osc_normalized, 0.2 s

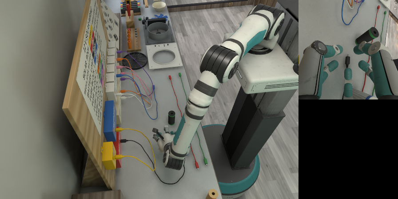R 478 196 95, 1 -80 -60, -95 18 -25, 46, tips 0 -31 147, 29 -9 146, 18 25 146, -18 25 146, -29 -9 147. Base. Camera 561 767 1059, -1 -65 -76, -100 8 -5

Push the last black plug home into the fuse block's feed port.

[-0.025, -0.011, -0.092, 0.014, 0.002, -0.075, 0.41, 0.000, 0.000, 0.000, 0.000, 0.000, 0.000, 0.000, 0.000, 0.000, 0.000, 0.000, 0.000, 0.000, 0.000, 0.000, 0.000, 0.000, 0.000]
